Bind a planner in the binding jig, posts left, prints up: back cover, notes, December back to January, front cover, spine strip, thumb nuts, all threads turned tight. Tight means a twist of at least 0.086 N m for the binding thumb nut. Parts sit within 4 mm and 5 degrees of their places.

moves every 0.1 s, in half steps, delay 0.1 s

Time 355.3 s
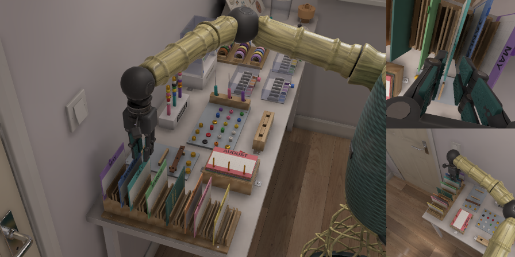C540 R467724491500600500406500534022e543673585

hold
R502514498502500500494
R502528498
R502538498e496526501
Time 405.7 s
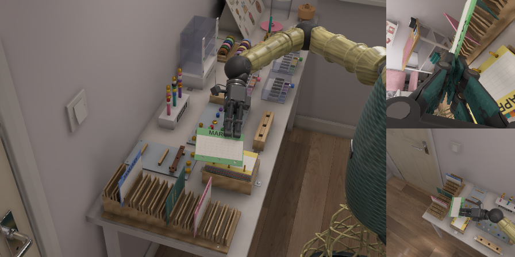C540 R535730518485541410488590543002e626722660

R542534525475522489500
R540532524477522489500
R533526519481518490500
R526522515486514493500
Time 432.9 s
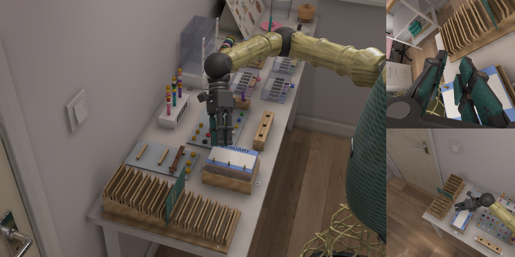C540 R522729507505571429455565561022e585718640

R459494462525476513500e417460438
R461496463527476512500e423460437
R464500465527476512500e429458438
R464500467525476513500e438456442
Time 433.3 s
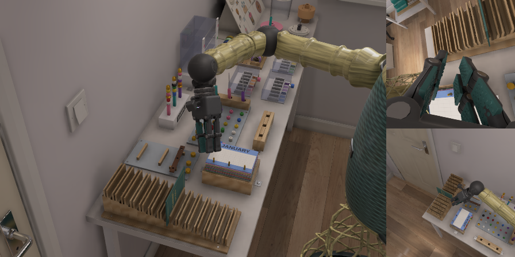C540 R513728499510584446438548562022e568709626

R467500470525476513500e444458443
R469500472525476513500e448458442
R469502472525476513500e452462441
R467500470525476513500e453462437
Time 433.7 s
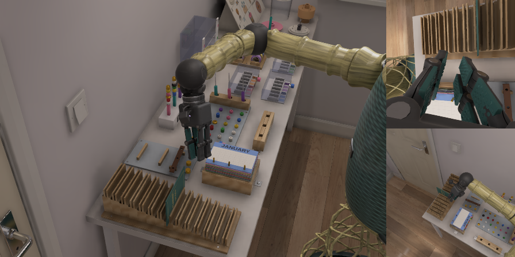C540 R506729492511593464423530557022e557701613

R467502470525478513500
R469502472525478513500
R472500473525476513500
R472500475523478513500e468466439
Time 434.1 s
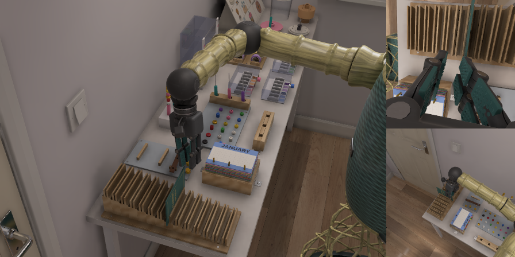C540 R499729487507599484412513546022e548691600

R474500477519482510500
R480500482514484509500
R485498489510490506500
R494500493507494503500
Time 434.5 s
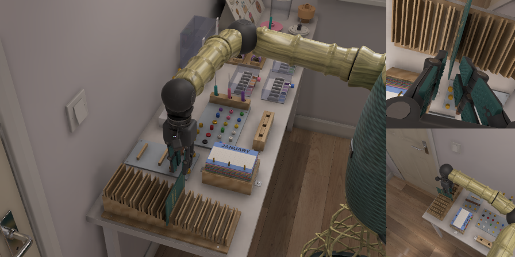C540 R493729482501600498406502535022e544686591

R497500497
hold
R500500500500500502500
hold
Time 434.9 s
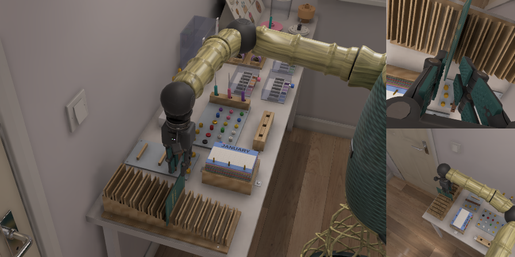C540 R493729482500600500406500533022e543686590

hold
R502512500500500500494
R502528500e501518504
R502538500e501526504
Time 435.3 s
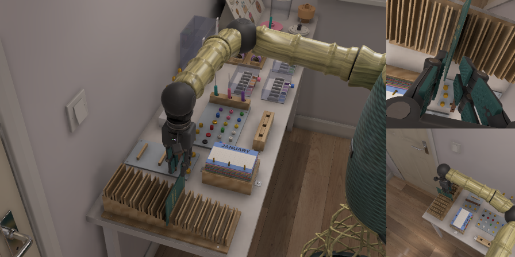C540 R493731482500600500406500533016e543687590

R500540498e501524504
R500530498e501516504
R502518500e501514504
R502508500e499508504
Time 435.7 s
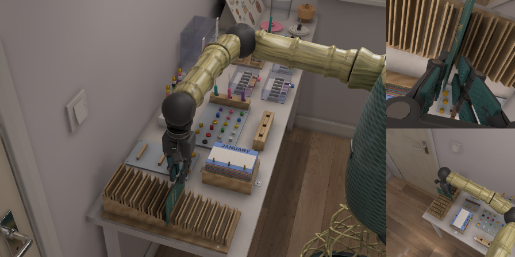C540 R493738481500600500406500533016e543691591

Re500502500
hold
hold
R500500500500500500484
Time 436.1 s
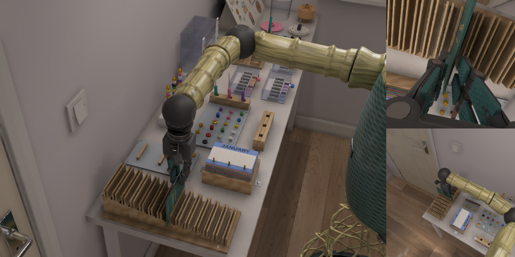C540 R493739481500600500406500533016e543691591

R500500500
hold
hold
hold
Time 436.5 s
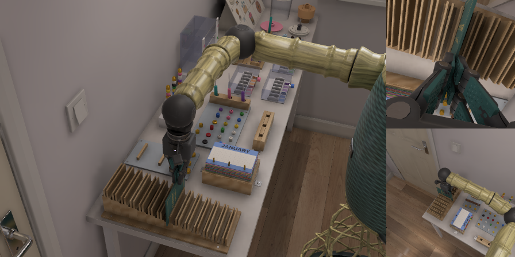C540 R493739482500600500406500533002e543691591

hold
R500484500
R500466500
R500436500e499470496
R502416500498502500500e502460498
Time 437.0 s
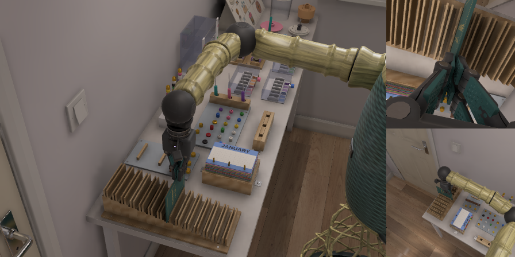C540 R493732482500600500406500533002e543687590

R505414503496504499500e505458503
R512426508493506495500e511452514
R520450514486512493500e519456531
R527478519481518490500e525486548
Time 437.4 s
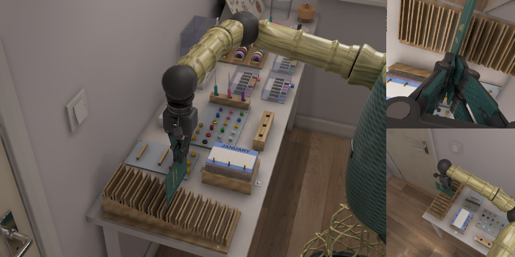C540 R495716483502600494408504538002e546678594

R532498526477522489500e530520563
R535510529475524487500e534544570
R537514531474526485500e539550573
R539516528474526485500e543550573
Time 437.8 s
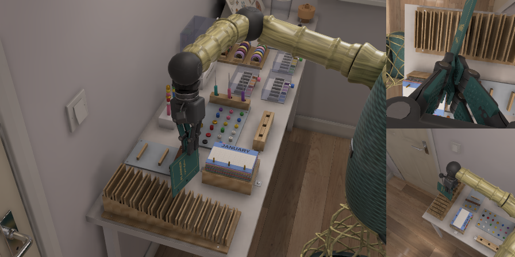C540 R503717489508597476417520552002e553684608

R537514529473524488500e547554572
R537514529473524488500e550556571
R537514529474524485500e554554568
R537516529474524485500e557554565
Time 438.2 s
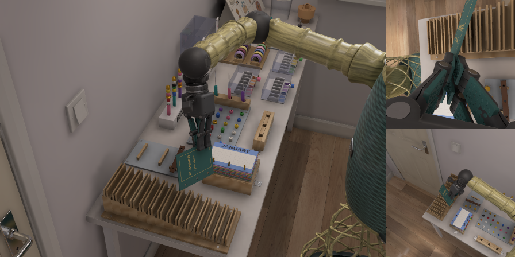C540 R511720495510589456430538560002e564695623

R537514529475526487500e564552566
R537516529475526487500
R537516529473524488500
R537516527473524488500
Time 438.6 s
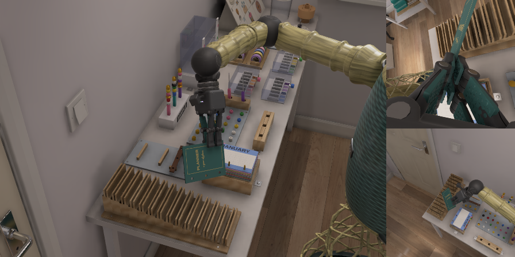C540 R519723501508578438446556563002e578706636

R537518527475524487500
R535518529475524487500e581550550
R535518529473524488500
R537520529473526488500
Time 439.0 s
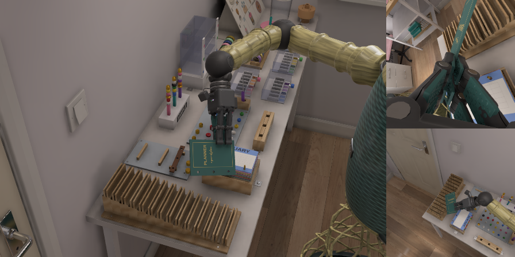C540 R527727507501564423463572559002e596715647

R537520529475526487500
R537522529475524487500
R535522529473524488500
R535522529473524488500e597528530
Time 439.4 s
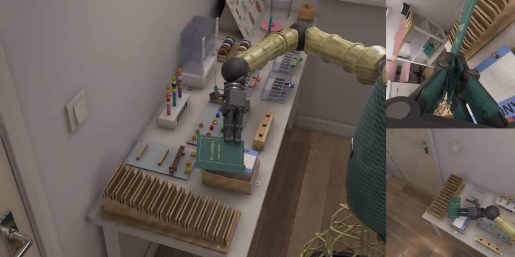C540 R535732514490548413481585549002e616721656

R535522529473524488500e598524527
R535522529475524487500e597518524
R535522529475524487500
R533520528477524489500
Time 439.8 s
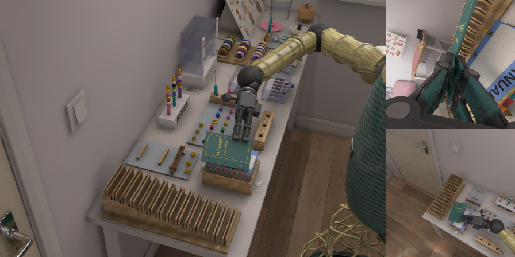C540 R542737520478532408497594533002e637724661

R528518523479520490500
R520514518484516491500
R515510511489510494500
R510506506493506497500
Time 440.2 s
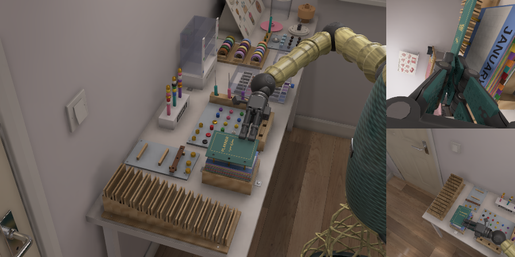C540 R547740525468522408507598521002e650724663

hold
hold
hold
R500504498
R500510500
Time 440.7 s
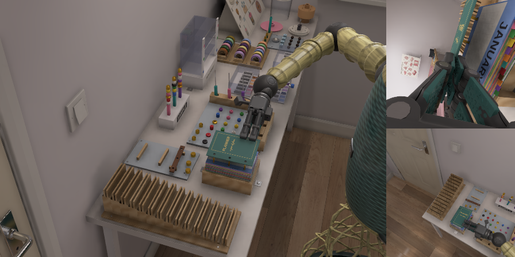C540 R548740525467521408507598520002e651725663

R498514500
R498516498
R500516498500498500500
R500516498
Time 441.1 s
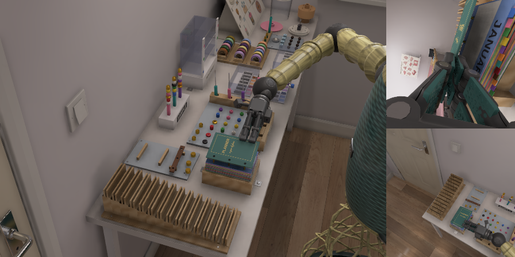C540 R547744525467521408507598520002e651726663

R500516500
R500516500
R500510498
hold
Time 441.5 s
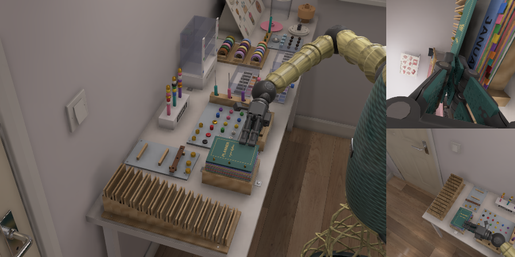C540 R547747525468521408507598519002e652728663

hold
hold
R500500500500500500510
R500500500500500500504
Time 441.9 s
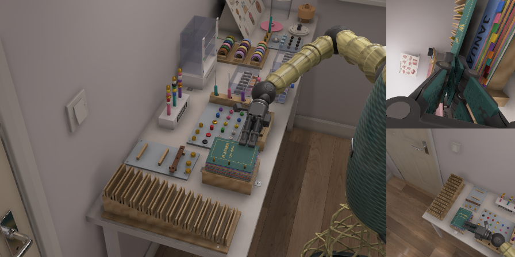C540 R547747525468521408507598520008e652728663

R501500504
R505500511
R509500523e529498504
R513500532
